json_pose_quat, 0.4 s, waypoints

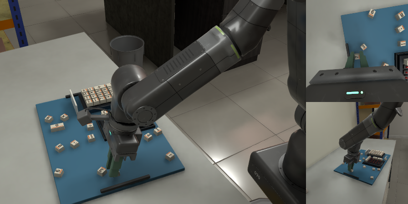R 581 -97 45, 26 -1 -97, -3 -100 0, 15. Base. Camera 697 492 685, -28 -75 -60, -94 35 -1
{"arm": {"position": [0.581, -0.097, 0.045], "rotation": [0.001, 0.992, -0.013, 0.129], "gripper": 0.015}, "base": [0.000, 0.000, 0.000]}

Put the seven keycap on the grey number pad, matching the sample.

{"arm": {"position": [0.560, -0.145, 0.074], "rotation": [0.029, 0.964, -0.231, 0.125], "gripper": 0.013}}
